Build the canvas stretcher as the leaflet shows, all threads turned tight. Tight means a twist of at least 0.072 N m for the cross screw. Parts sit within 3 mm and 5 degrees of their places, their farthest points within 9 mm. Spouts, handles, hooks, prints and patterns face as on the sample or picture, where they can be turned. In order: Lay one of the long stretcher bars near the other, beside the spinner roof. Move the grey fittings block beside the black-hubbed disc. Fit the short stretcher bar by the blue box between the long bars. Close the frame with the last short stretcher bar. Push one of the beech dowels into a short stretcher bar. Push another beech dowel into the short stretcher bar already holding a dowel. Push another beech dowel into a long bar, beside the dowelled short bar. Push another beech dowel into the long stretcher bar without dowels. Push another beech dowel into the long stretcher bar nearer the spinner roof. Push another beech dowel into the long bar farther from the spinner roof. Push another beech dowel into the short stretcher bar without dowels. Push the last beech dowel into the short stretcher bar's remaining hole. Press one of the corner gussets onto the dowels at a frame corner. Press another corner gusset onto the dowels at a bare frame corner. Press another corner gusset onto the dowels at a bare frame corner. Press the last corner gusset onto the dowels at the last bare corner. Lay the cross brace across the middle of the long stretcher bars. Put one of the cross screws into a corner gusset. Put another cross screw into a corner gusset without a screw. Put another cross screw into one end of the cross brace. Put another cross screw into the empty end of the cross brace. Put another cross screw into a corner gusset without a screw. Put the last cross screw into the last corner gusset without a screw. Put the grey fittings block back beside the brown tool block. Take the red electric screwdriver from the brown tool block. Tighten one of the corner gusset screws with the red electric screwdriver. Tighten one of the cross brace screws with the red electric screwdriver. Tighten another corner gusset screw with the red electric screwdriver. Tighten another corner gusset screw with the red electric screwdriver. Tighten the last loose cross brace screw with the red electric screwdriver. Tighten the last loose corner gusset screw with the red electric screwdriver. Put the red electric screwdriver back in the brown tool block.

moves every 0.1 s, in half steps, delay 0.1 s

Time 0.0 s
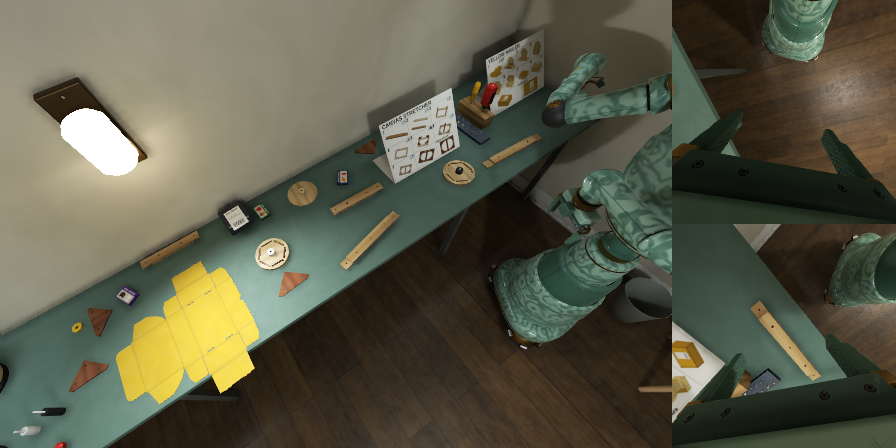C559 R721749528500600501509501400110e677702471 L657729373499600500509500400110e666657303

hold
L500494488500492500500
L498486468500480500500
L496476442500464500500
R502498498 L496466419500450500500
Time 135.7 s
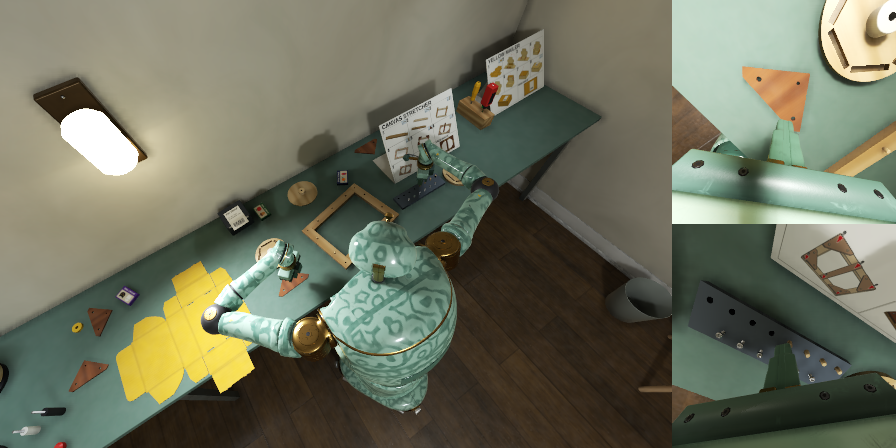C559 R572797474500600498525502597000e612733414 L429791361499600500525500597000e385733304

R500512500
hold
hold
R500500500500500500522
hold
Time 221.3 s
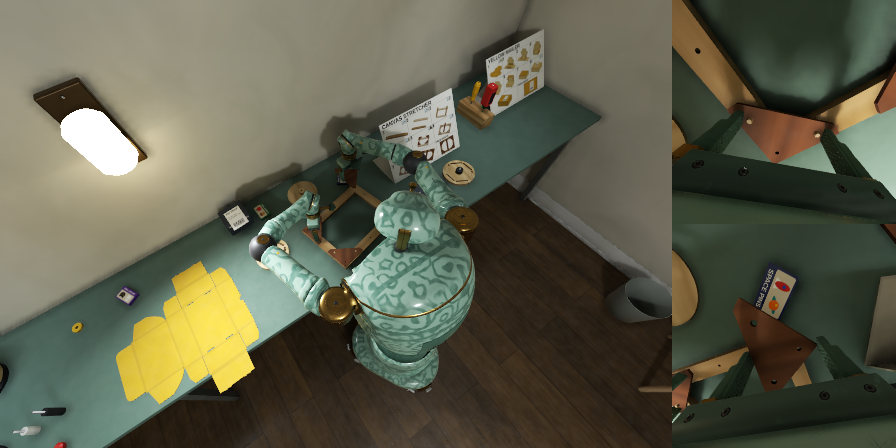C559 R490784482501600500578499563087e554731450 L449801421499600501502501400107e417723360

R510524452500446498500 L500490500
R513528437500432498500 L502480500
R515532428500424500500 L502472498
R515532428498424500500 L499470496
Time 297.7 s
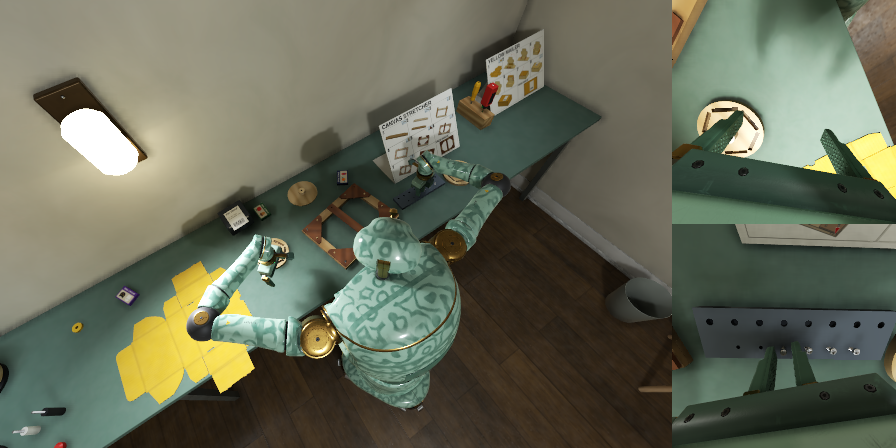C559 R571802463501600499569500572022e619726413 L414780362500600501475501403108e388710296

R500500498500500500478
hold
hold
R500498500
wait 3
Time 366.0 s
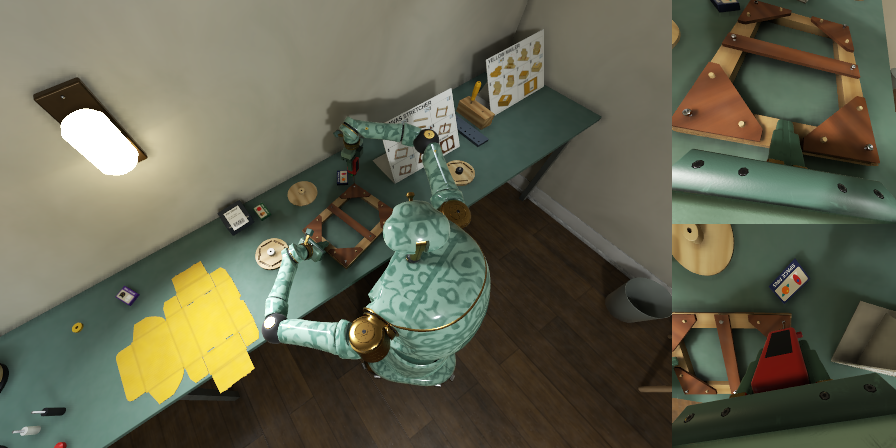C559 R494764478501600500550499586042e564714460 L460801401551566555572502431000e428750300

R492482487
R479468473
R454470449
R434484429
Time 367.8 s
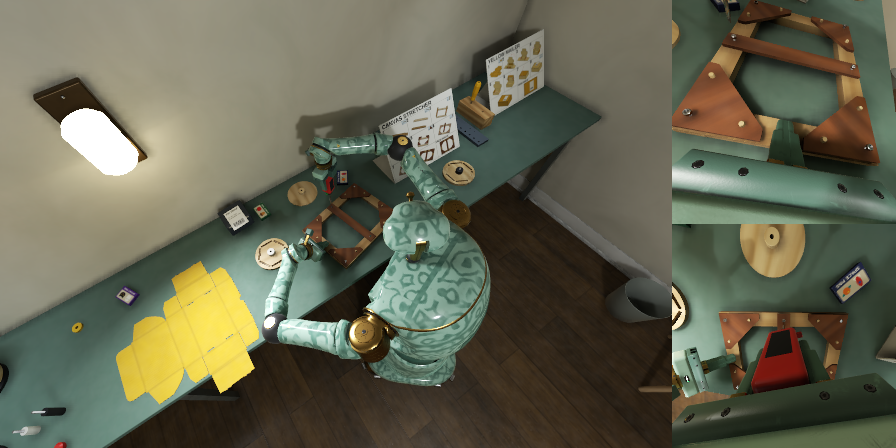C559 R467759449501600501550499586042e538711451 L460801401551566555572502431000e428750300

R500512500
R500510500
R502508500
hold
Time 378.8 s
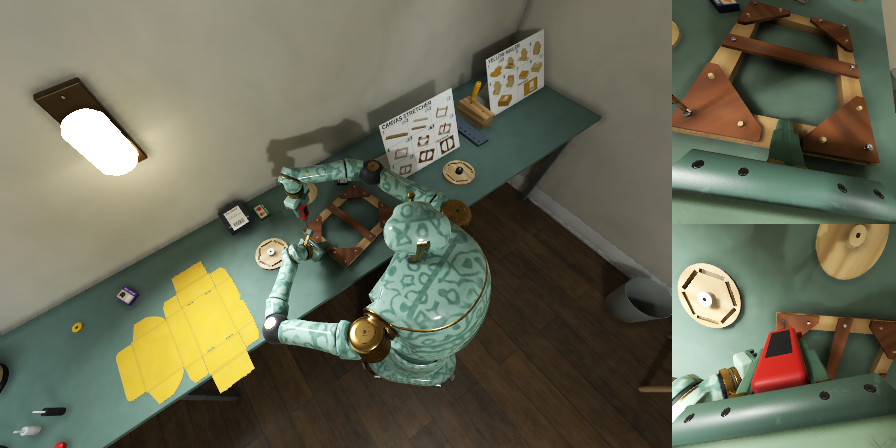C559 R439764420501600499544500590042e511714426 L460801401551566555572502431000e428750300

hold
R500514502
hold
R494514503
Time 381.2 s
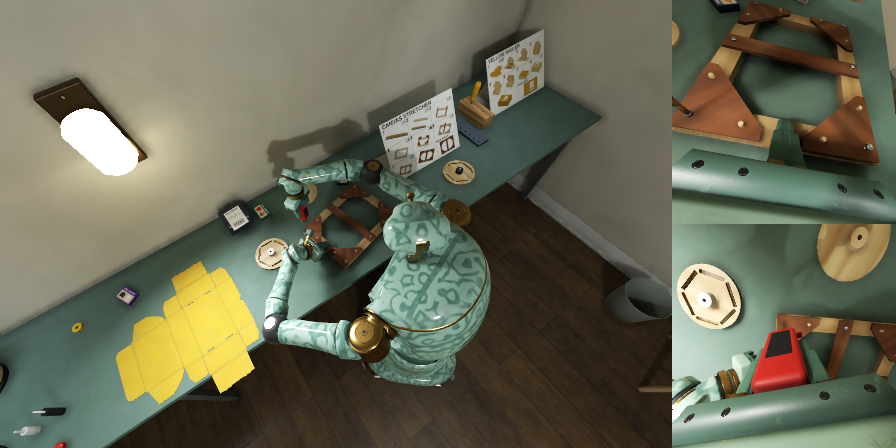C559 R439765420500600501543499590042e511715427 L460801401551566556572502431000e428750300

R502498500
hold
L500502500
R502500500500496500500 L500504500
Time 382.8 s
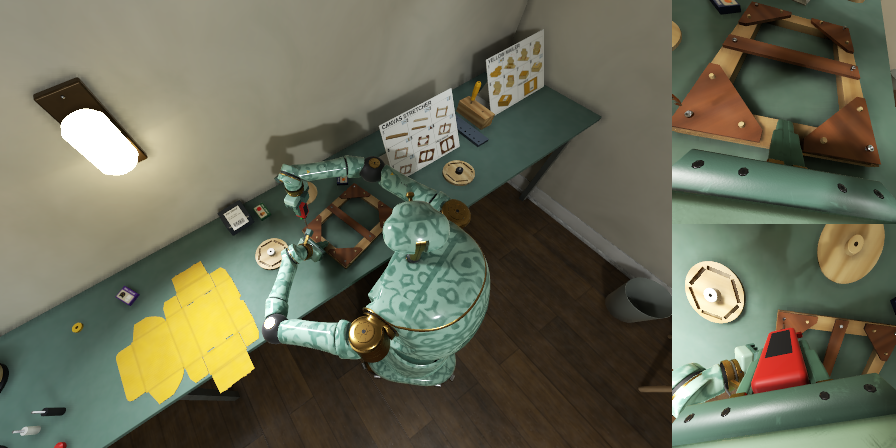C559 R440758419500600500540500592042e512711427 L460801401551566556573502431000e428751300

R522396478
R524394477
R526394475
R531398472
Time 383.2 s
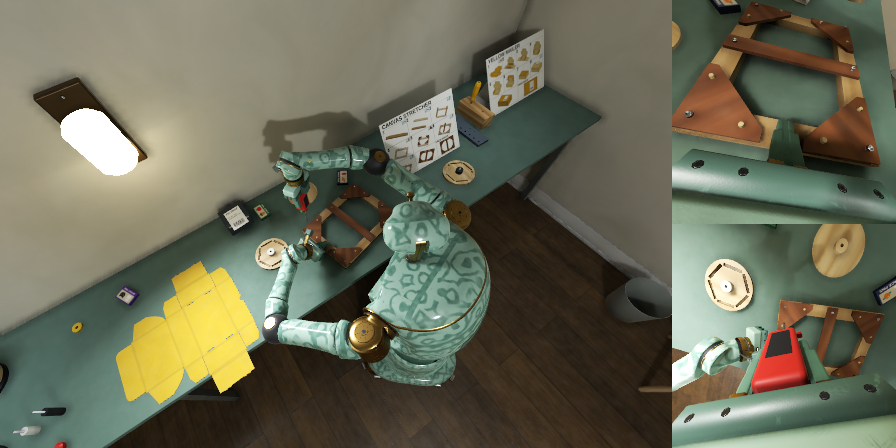C559 R445737415500600500540500592042e515699425 L460801401551566556573502431000e428751300

R540406464
R550416452
R561438442
R571460432
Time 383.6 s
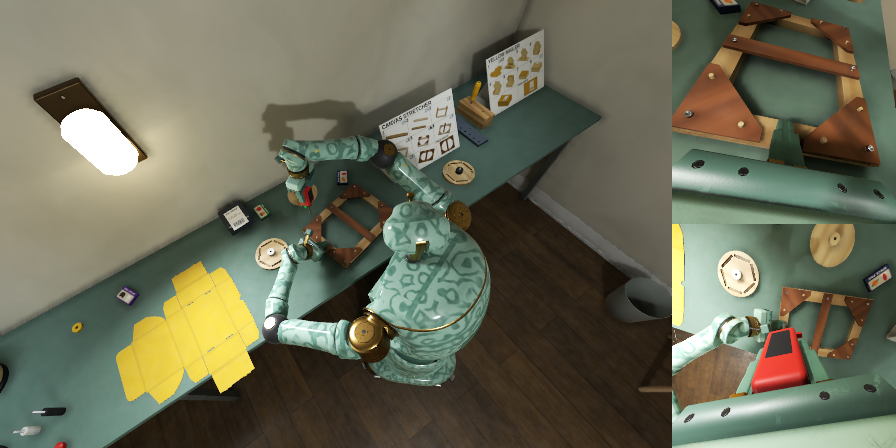C559 R453719406500600501540500592042e520687422 L460801401551566556572502431000e428751300

R576492427e529498535
R577520429500500498500
R568550437
R559572445
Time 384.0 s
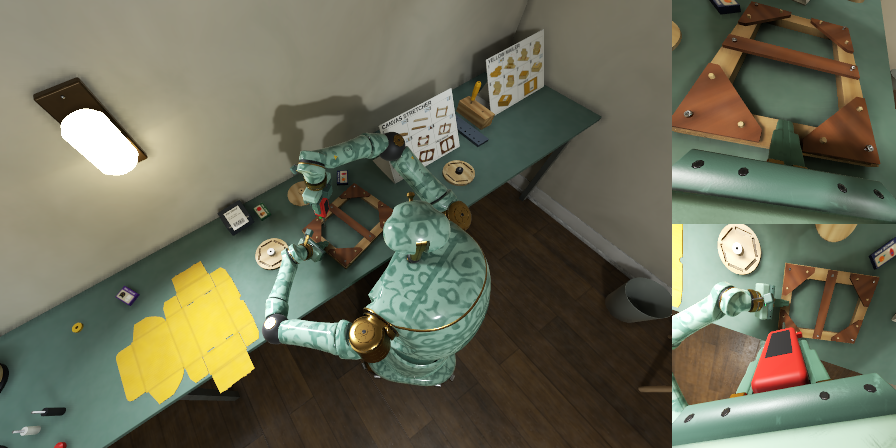C559 R468719392500600501540499592042e526685428 L460801401551566556573502431000e428750300

R547588455
R536598465
R530604472
R524602477
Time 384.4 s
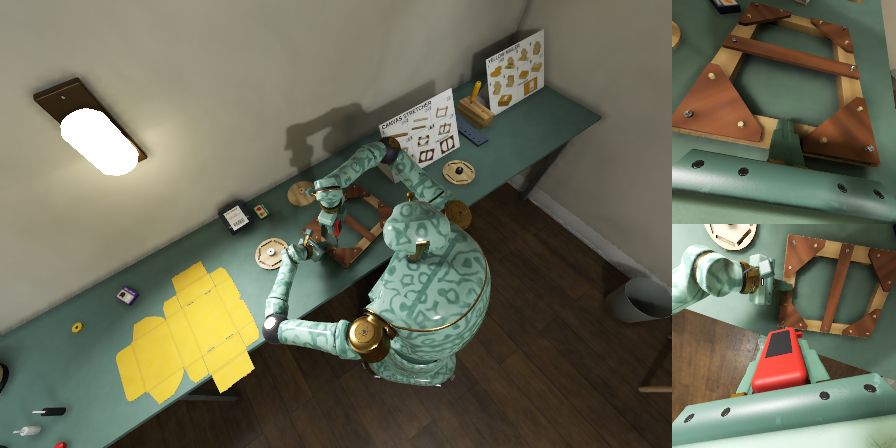C559 R477738383500600501540499592042e524697435 L460801401551566556573502431000e428750300

R521590480
R517574483
R512550490
R509530494
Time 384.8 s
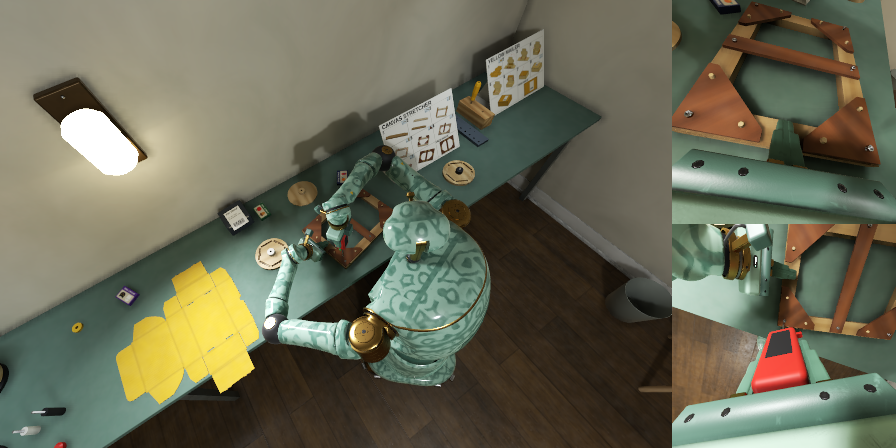C559 R481756379501600501540499592042e522710438 L460801401551566556573502431000e428750300

R504512497
R502502498
hold
hold
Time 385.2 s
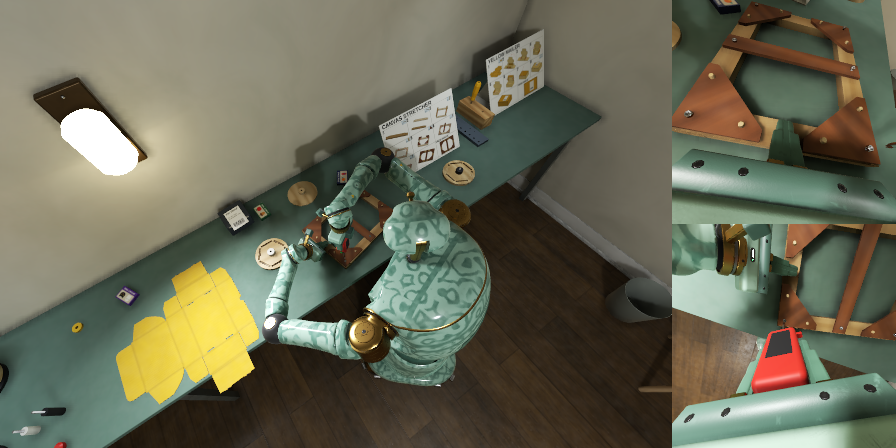C559 R482759379501600501540499592042e521713439 L460801401551566556573502431000e428750300

hold
R502510500e496514499
R502524500
R500526500
R500516500
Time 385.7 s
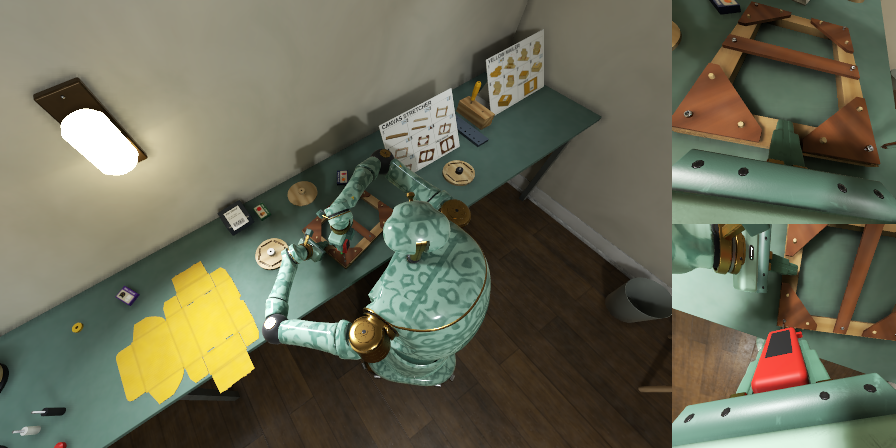C559 R482761379501600501540499592042e521715439 L460801401551565556573502431000e428751300

R500506500
hold
hold
hold
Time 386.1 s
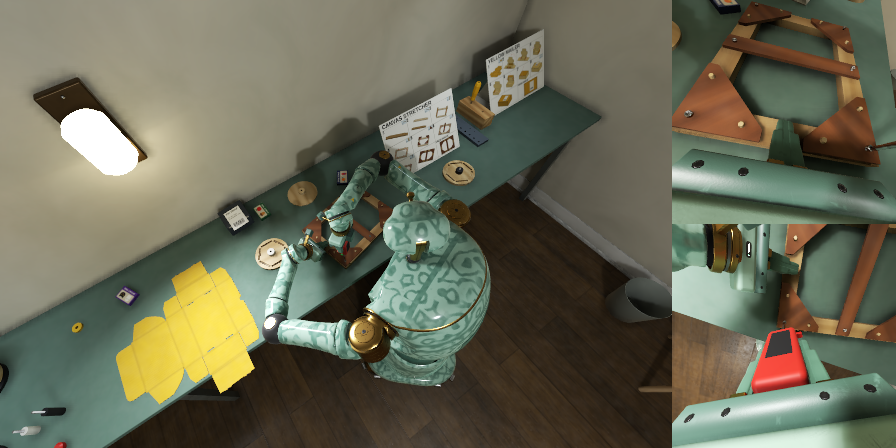C559 R482764379501600501540499592042e521717439 L460801401551566556573502431000e428750300

R502502500
R502508502
R500512502
R500514500500500500500
hold
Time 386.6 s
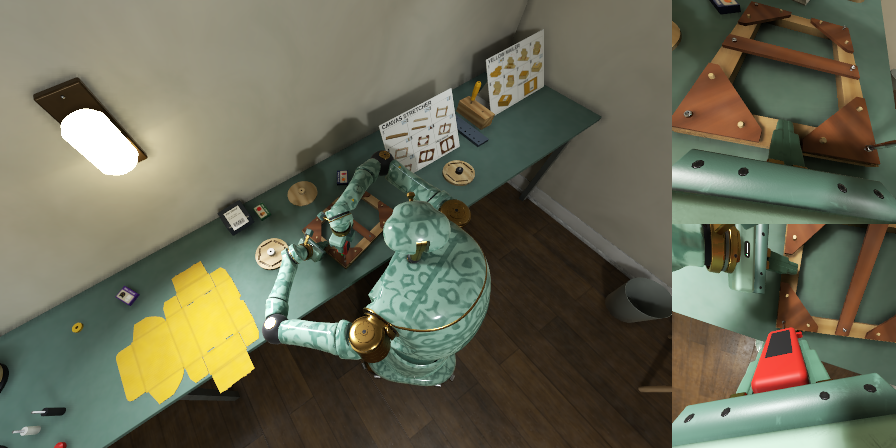C559 R482765379501600501540499592042e521717439 L460801401551566556573502431000e428750300

hold
hold
R498516502
hold
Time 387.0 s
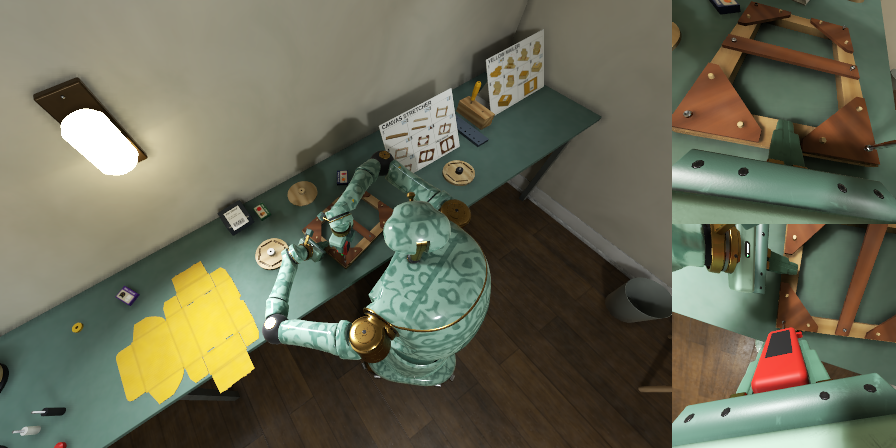C559 R482765379501600502540498592042e521717439 L460801401551566556573502431000e428751300

R500514500500502500500
R500514500
hold
hold
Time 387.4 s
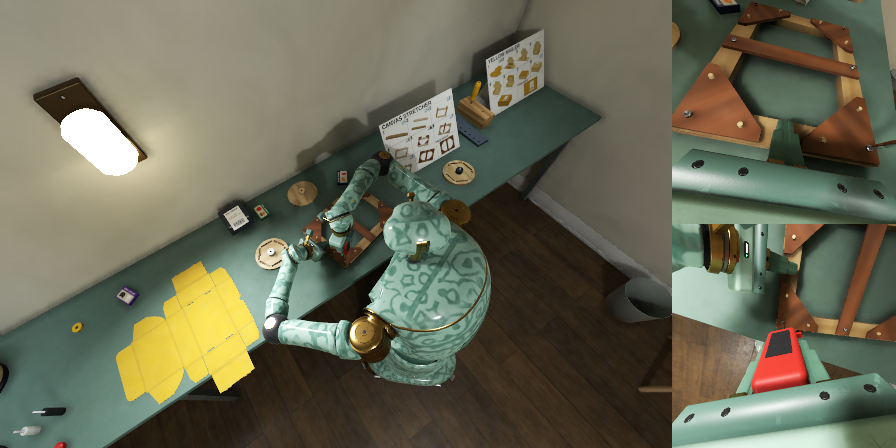C559 R482765379501600502541498591042e520717439 L460801401551566556573502431000e428751300

hold
hold
hold
R500514502
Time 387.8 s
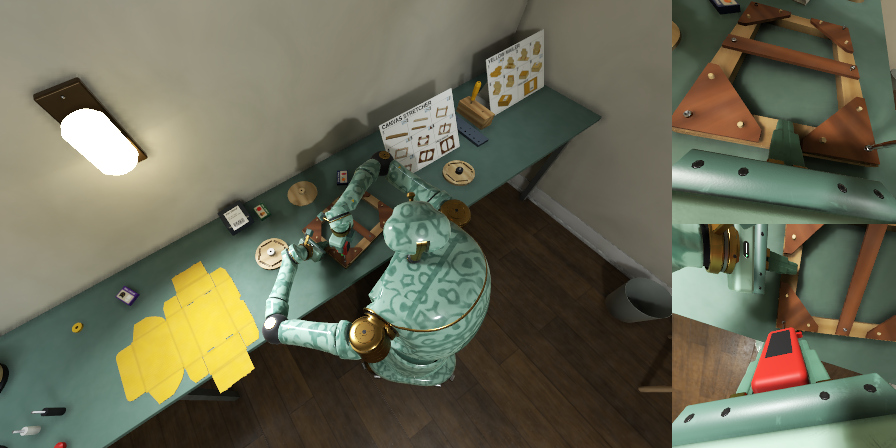C559 R482765379501600502541498591042e521717439 L460801401551566556573502431000e428751300

hold
hold
R498514500
hold
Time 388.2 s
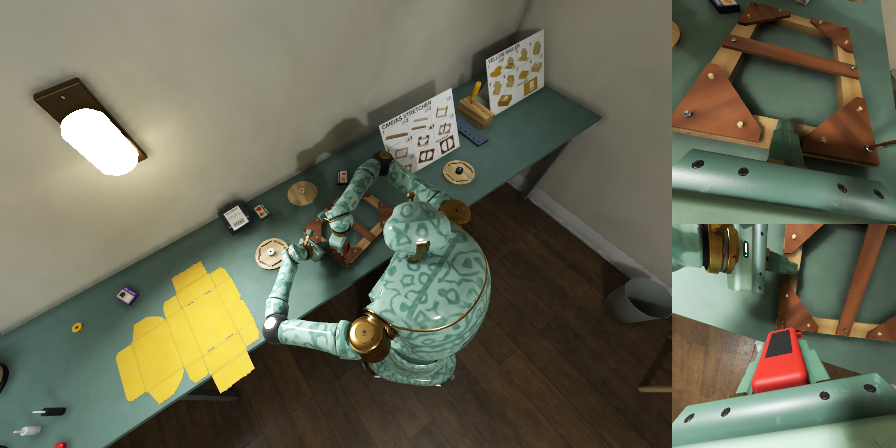C559 R483765379501600501541499591042e521718439 L460801401551566556573502431000e428751300

hold
hold
R500514502
R500514502500502500500
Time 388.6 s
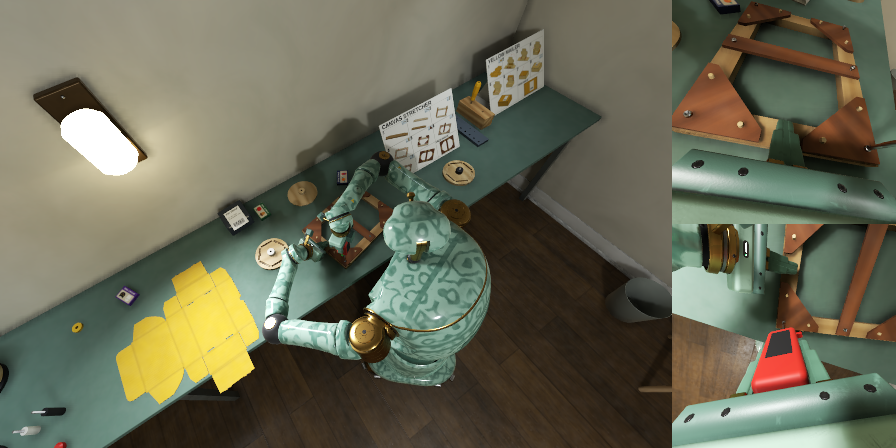C559 R482765379501600501541498591042e520718439 L460801401551566556573502431000e428751300

hold
hold
hold
hold
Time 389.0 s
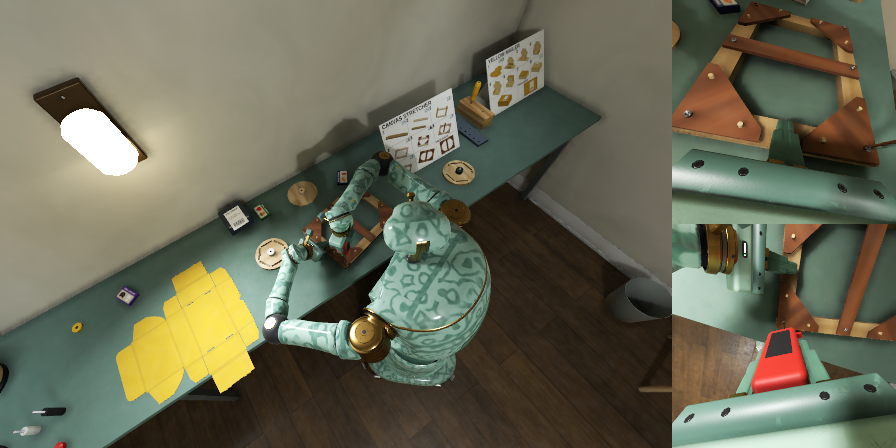C559 R482766379501600501541498591042e521718439 L460801401551566556573502431000e428751300

hold
R500512500
hold
R500514500
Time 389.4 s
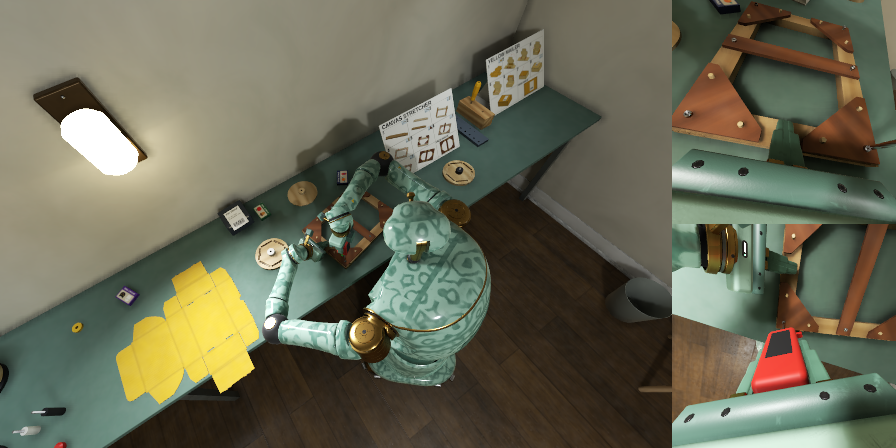C559 R482766379501600501541498591042e521718439 L460801401551566556573502431000e428751300

R500498500500500500500 L500500500500500500500
hold
hold
hold
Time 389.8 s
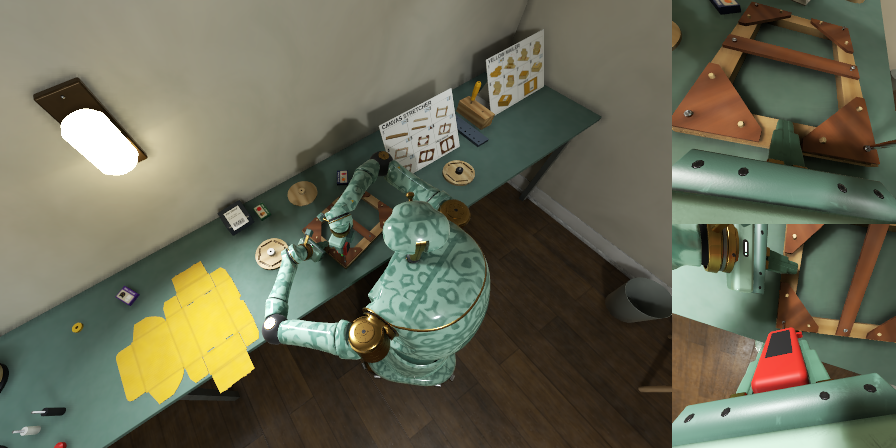C559 R482766379501600502540498592042e520718439 L460801401551565556573502431000e428751300

hold
R500500500500498500500 L500504500
R500500500500494500500 L500506500
R500498500
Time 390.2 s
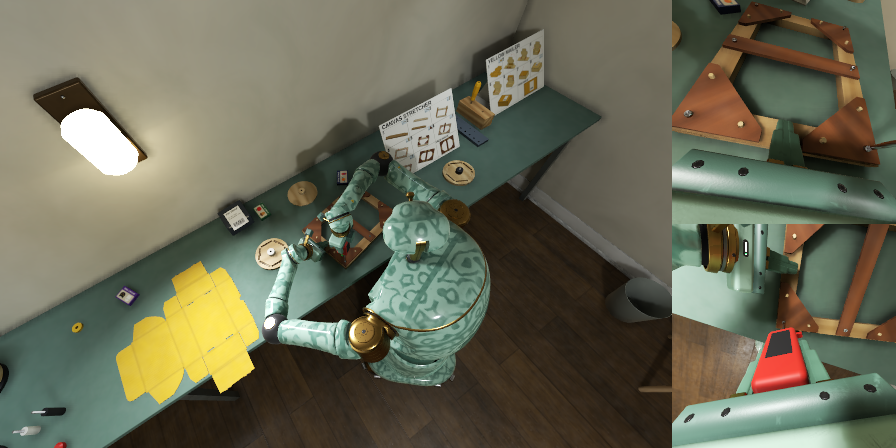C559 R482766379501600501540498592042e520718439 L460801401551565556573502431000e428751300

R500496500
R500492500
R502488500
R502490500
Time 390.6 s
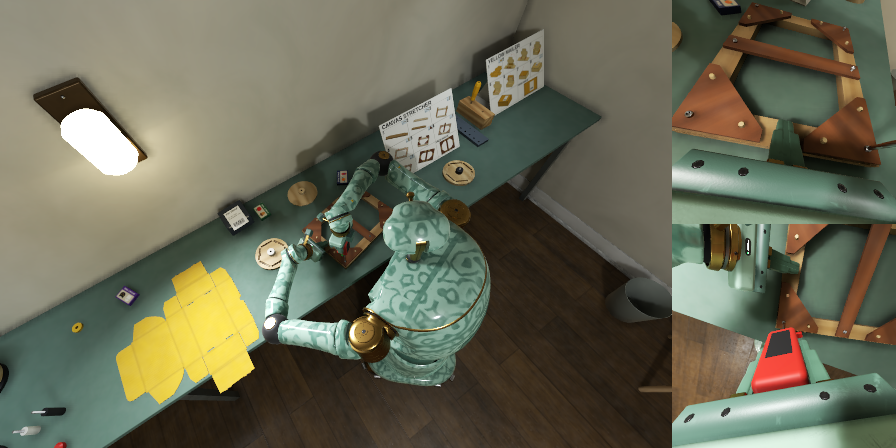C559 R482765379501600501538498592042e521717439 L460801402551565556573503431000e428751300

R500494500500498500500
hold
hold
hold
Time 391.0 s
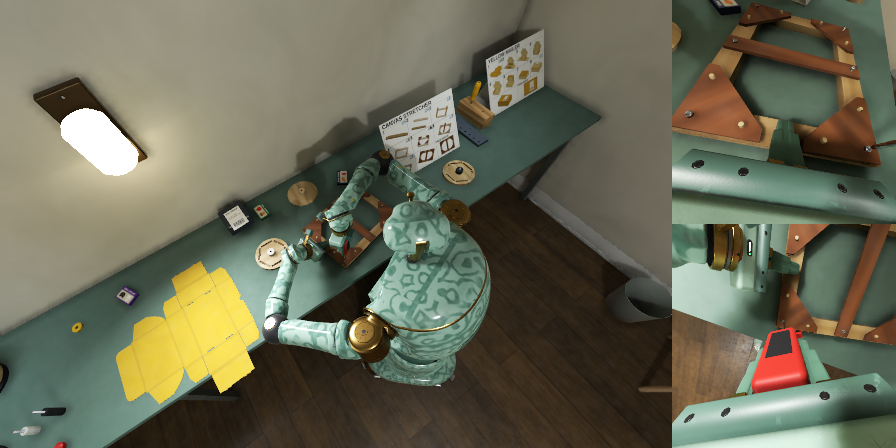C559 R482764379501600501537498593042e521717439 L460801402551565556573503431000e428751300

hold
R505484505
R515470514
R533472535
R552484554
R563490568
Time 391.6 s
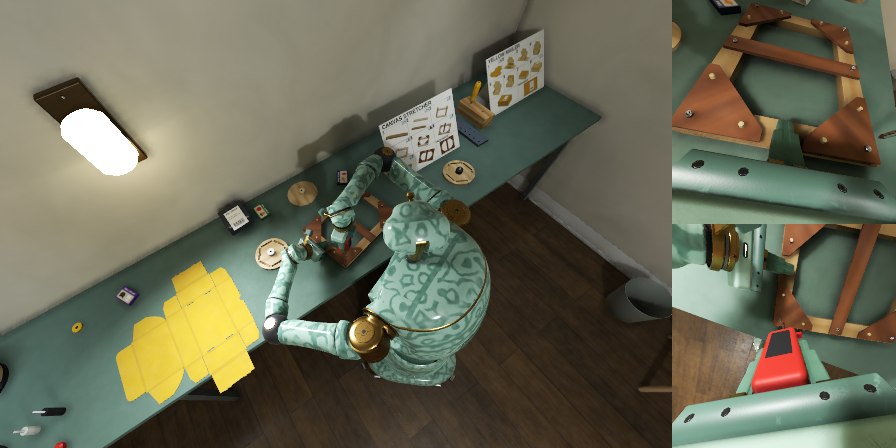C559 R485760382501600501537498593042e524714442 L460801401551565556573503431000e428751300

R568492571
R568494571
R565496567
R557496559
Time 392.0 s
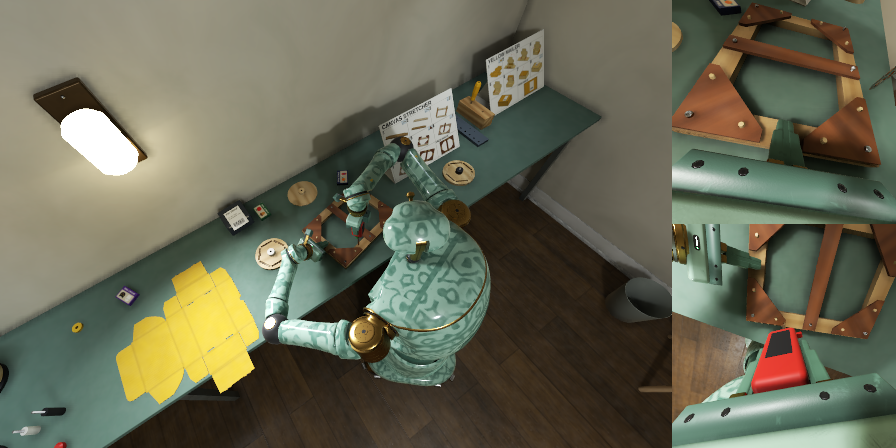C559 R499759396501600501537499593042e542714453 L460801402551565556573503431000e428751300

R547496546
R532498531
R518498519
R508498509
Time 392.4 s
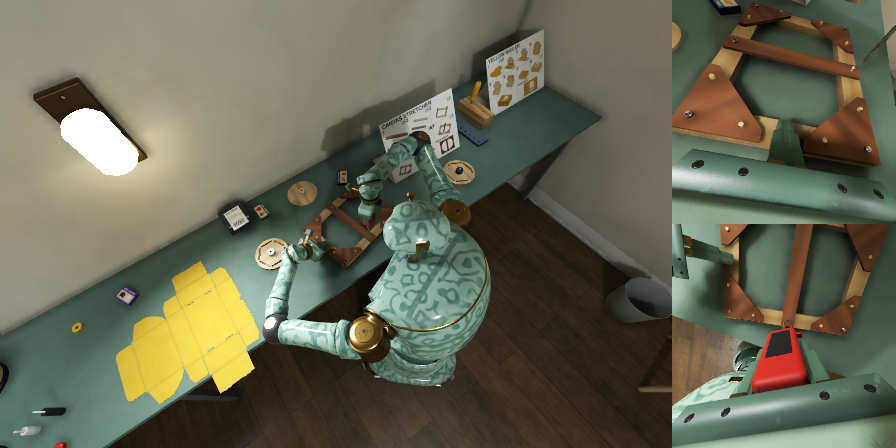C559 R509759406501600500537499593042e557715459 L460801402551565556573503431000e428751300

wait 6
R500498500
hold
hold
R500508502
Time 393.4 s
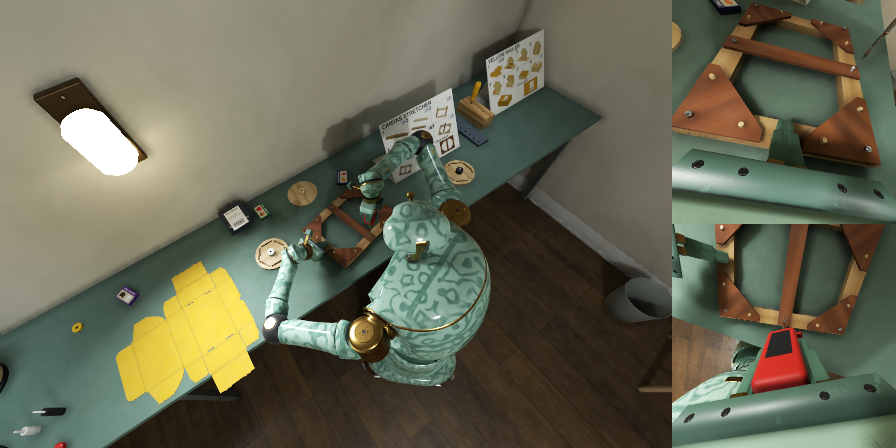C559 R510759407501600501537499593042e558715459 L460801402551565556573503431000e428751300

R500518502
R500520502
R500514500
R502510500
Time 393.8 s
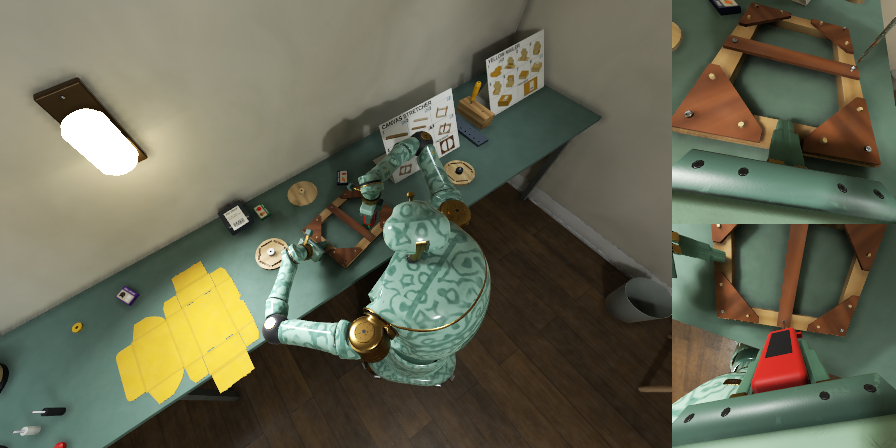C559 R510762408502600501537499593042e558716459 L460801402551565556573503431000e428751300

R502508500
R500504500
R500500500
hold
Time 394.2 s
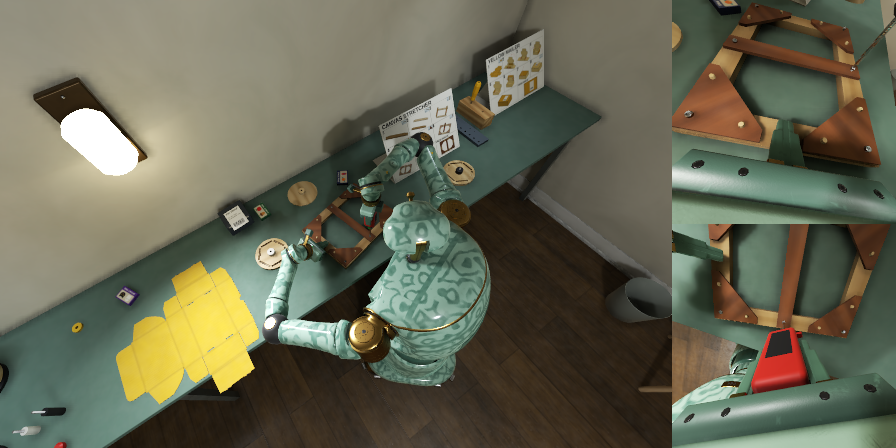C559 R510764408501600501537499593042e559718460 L460801402551565556573503431000e428751300

hold
R500502500
R502508500
R502510500
R500514502
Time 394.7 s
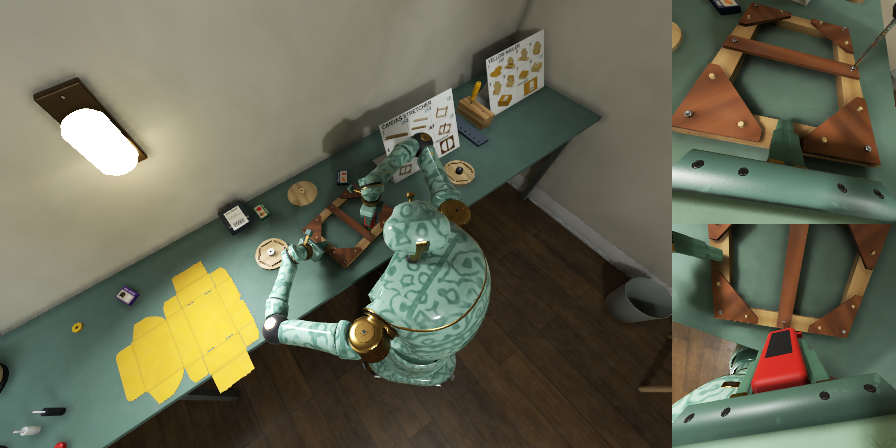C559 R510764407501600501537499593042e559718460 L460801401551565556573503431000e428751300

hold
R500516502
hold
R500516502500502500500
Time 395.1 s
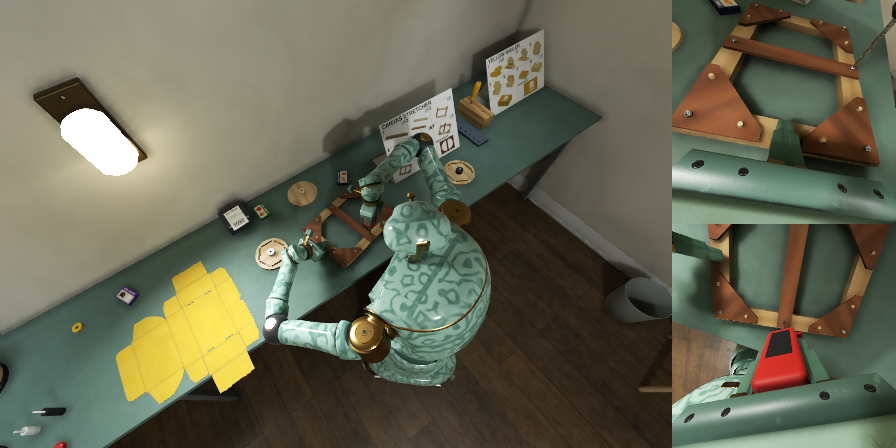C559 R510764408501600501537499593042e559718460 L460801401551565556573503431000e428751300

hold
hold
hold
hold
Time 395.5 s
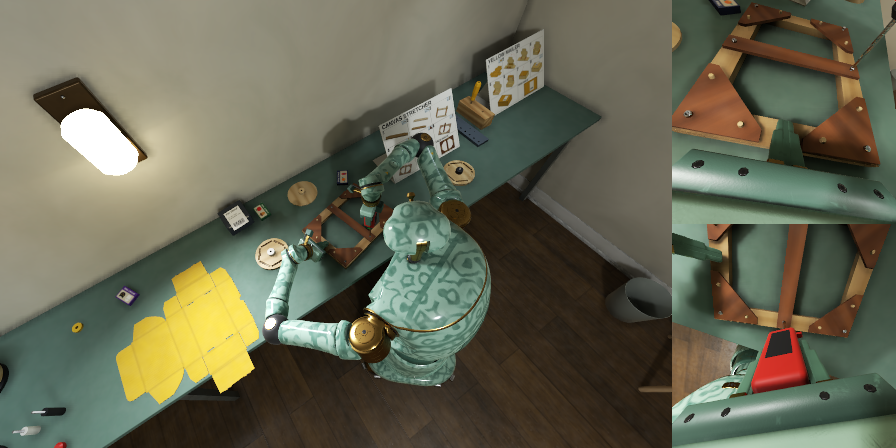C559 R510765408501600500538499592042e559718460 L460801401551565556573503431000e428751300

hold
hold
R500516500
hold
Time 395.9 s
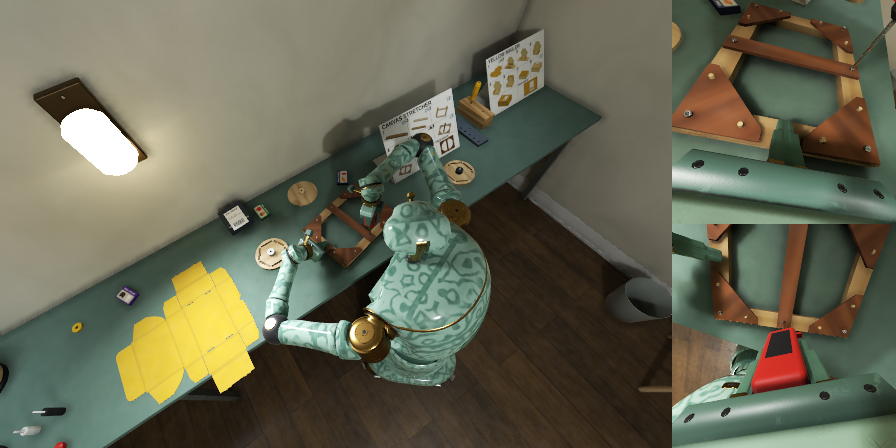C559 R510765408501600500538499592042e559718460 L460801401551565556573503431000e428751300

hold
hold
hold
hold
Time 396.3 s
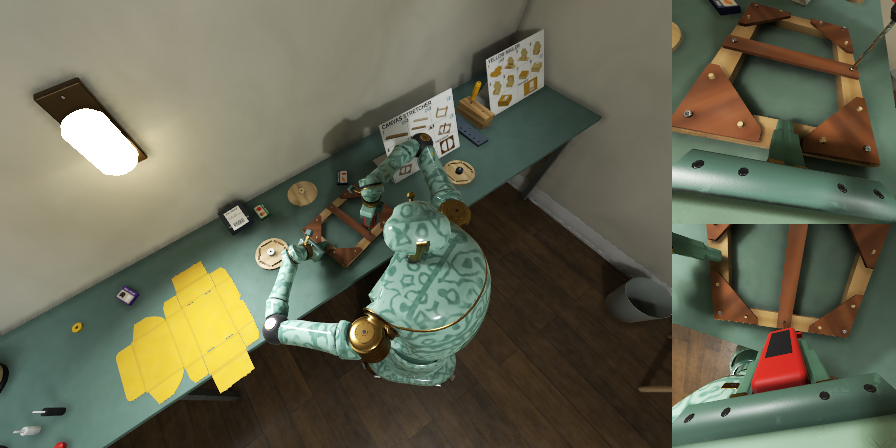C559 R510765407501600501538499592042e559718460 L460801401551565556573503431000e428751300

R500514502
R500514502
hold
hold
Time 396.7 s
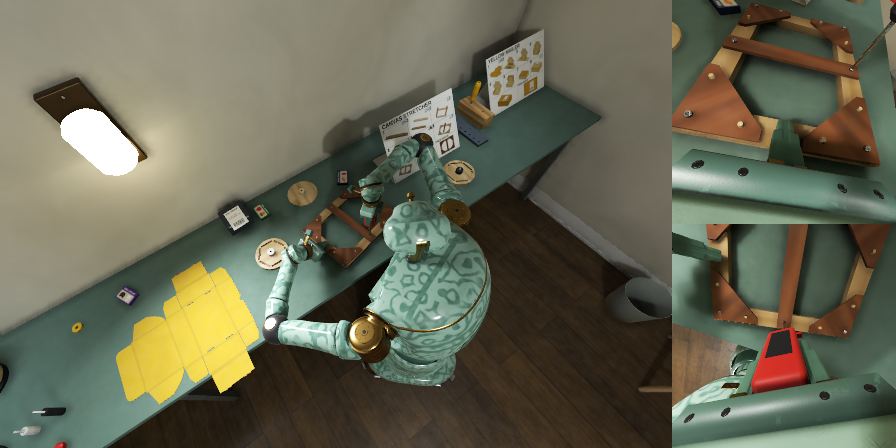C559 R510765408501600501538499592042e559719460 L460801401551565556573503431000e428751300

R500514502
R500514502500502500500
hold
hold
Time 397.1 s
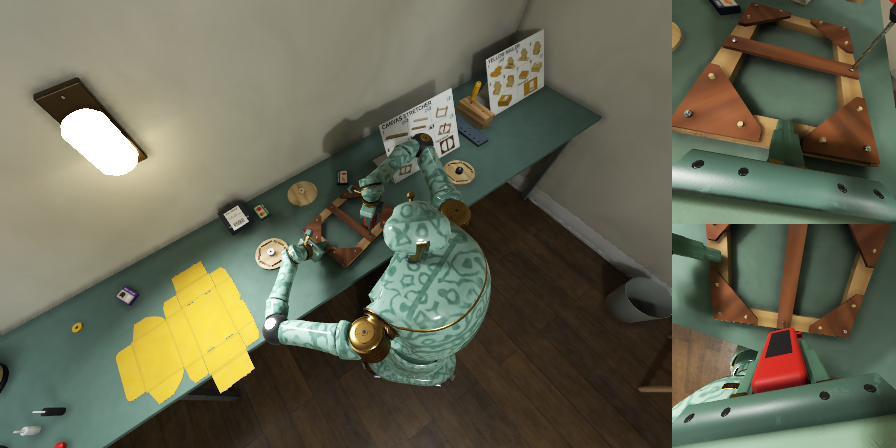C559 R510765408501600500539499592042e559719460 L460801401551565556573503431000e428751300

hold
hold
R500514500
R500498502500500500500 L500500500500500500500
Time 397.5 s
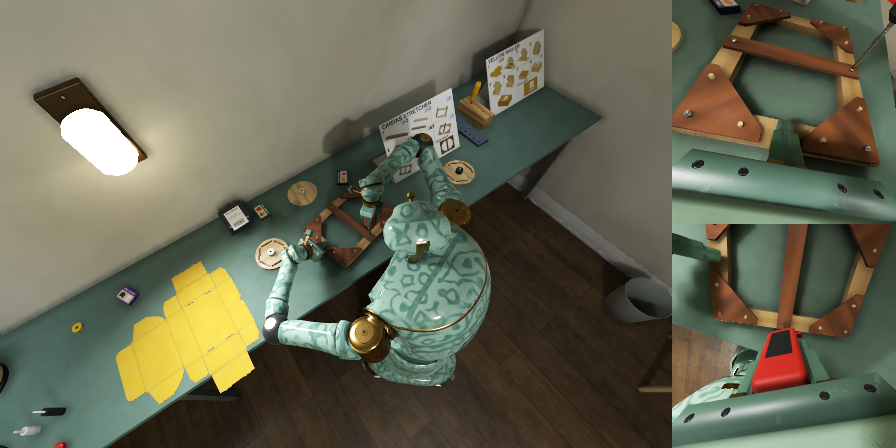C559 R510766408501600500539499592042e559719460 L460801401551565556573503431000e428751300

hold
hold
R500498500
hold
L500502500
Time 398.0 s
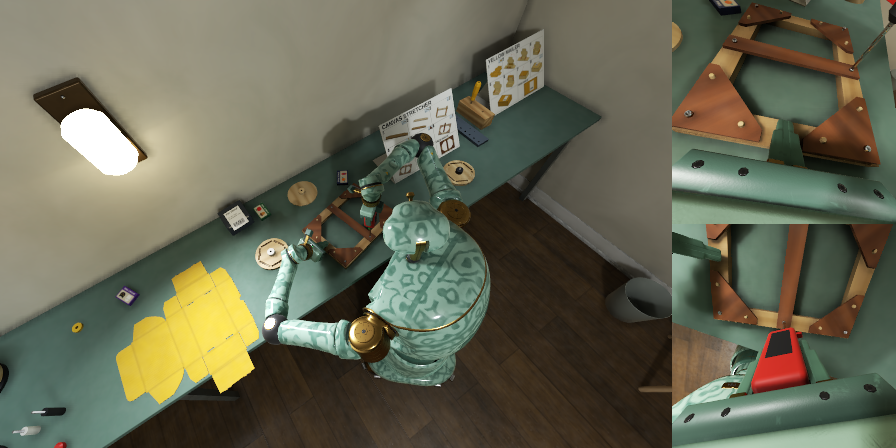C559 R510766408501600500538500592042e559719460 L460801401551565556573503431000e428751300

R500500498502496500500 L500504500
R500500498502492500500 L500506500
R500498498
R500494500
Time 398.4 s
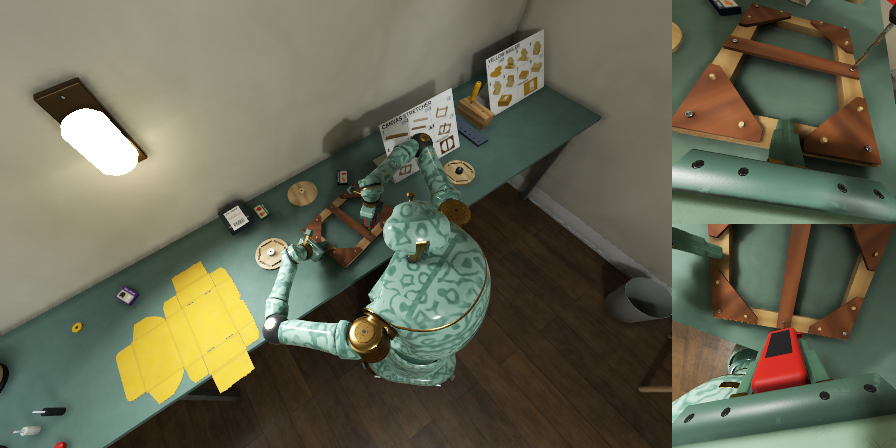C559 R510766408502600501535499594042e559719460 L459801402551565556572503431000e428751300

R500490500
R500488500
hold
hold
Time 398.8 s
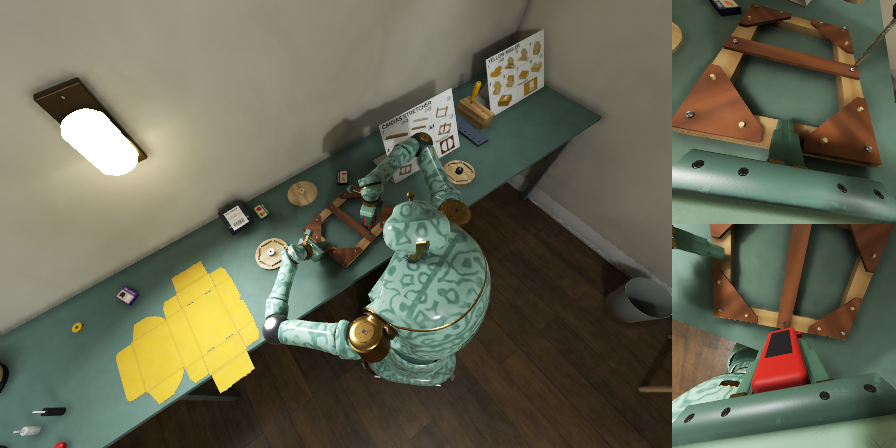C559 R510764408502600501535499594042e559718460 L459801402551565556572503431000e428751300

hold
R507484505
R515472514
R535472534
R552484554
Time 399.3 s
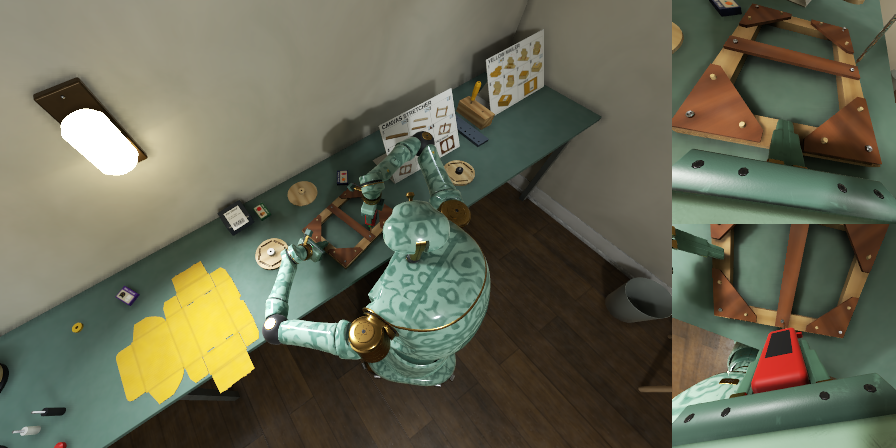C559 R511761409502600501535499594042e561716460 L459801402551565557572503431000e428751300

R565490567
R568494571502500500500
R568494571
R565494569
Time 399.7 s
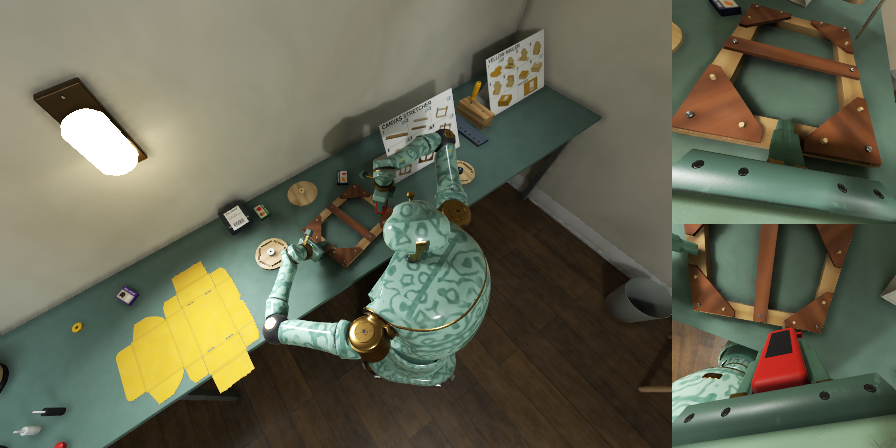C559 R523759421501600500535500594042e582717461 L459801402551565556572503431000e428751300

R557496559
R545498547
R530498531
R518496521
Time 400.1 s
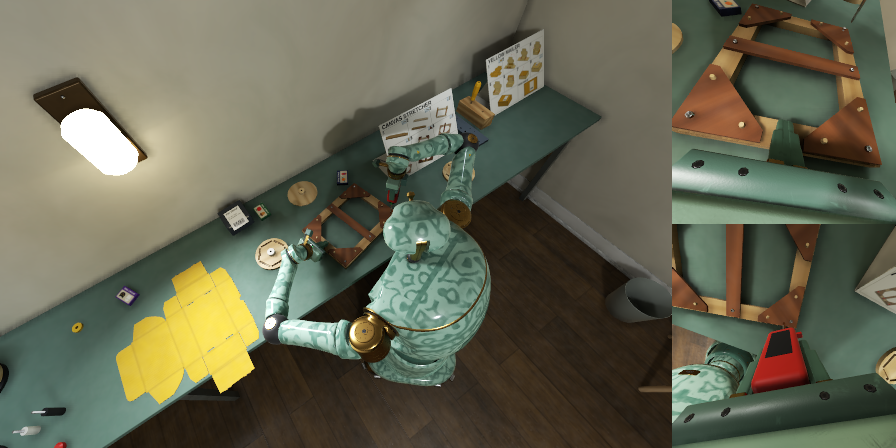C559 R535759433501600500535500594042e601720457 L460801402551565556572503431000e428751300

R510496510
hold
hold
hold
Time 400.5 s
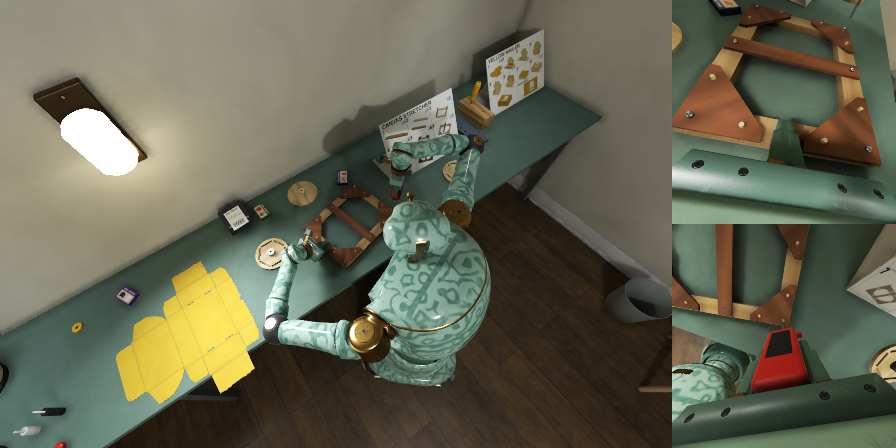C559 R538758436501600500535499594042e605721456 L459801402551565557572503431000e428751300

hold
R496510499
R493520497502500498500
R495520497
R498514498
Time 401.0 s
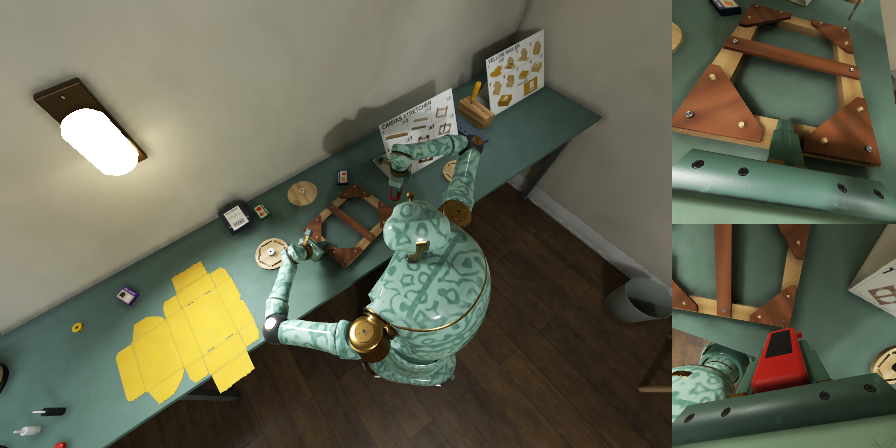C559 R537761436502600501535499594042e604721456 L459801402551565556572503431000e428751300

R500506500
R500502500
hold
hold
